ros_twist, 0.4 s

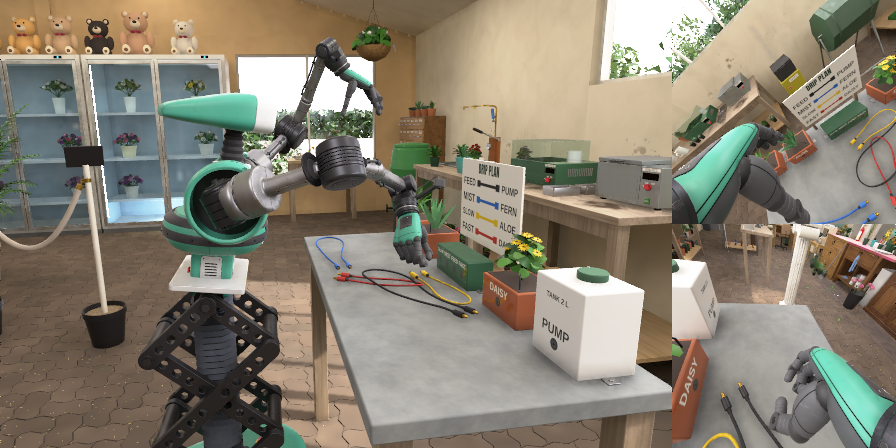R 531 -227 975, 39 -13 -91, -51 -85 -10, 12, tips 17 28 106, 17 67 108, 6 43 75, -10 40 66, -22 39 60. L 451 206 1362, 0 0 -100, -100 0 0, 96, tips 15 12 123, 21 -106 124, 4 -106 125, -13 -107 122, -28 -104 102. Base. Camera 148 -1309 1324, 14 97 -21, 99 -14 -2

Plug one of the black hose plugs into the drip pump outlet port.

right_twist: {linear: {x: 0.057, y: -0.012, z: -0.109}, angular: {x: -0.07, y: -0.11, z: -0.70}}
right_gripper: {position: 0.013}
right_thumb: {thumb_x: 0.000, thumb_y: 0.000, thumb_z: 0.000}
right_index: {index_x: 0.000, index_y: 0.000, index_z: 0.000}
right_middle: {middle_x: 0.000, middle_y: 0.000, middle_z: 0.000}
right_ring: {ring_x: 0.000, ring_y: 0.000, ring_z: 0.000}
right_little: {little_x: 0.000, little_y: 0.000, little_z: 0.000}
left_twist: {linear: {x: 0.000, y: 0.000, z: 0.000}, angular: {x: 0.00, y: 0.00, z: 0.00}}
left_gripper: {position: 0.096}
left_thumb: {thumb_x: 0.000, thumb_y: 0.000, thumb_z: 0.000}
left_index: {index_x: 0.000, index_y: 0.000, index_z: 0.000}
left_middle: {middle_x: 0.000, middle_y: 0.000, middle_z: 0.000}
left_ring: {ring_x: 0.000, ring_y: 0.000, ring_z: 0.000}
left_little: {little_x: 0.000, little_y: 0.000, little_z: 0.000}
cmd_vel: {linear: {x: 0.000, y: 0.000}, angular: {z: 0.000}}
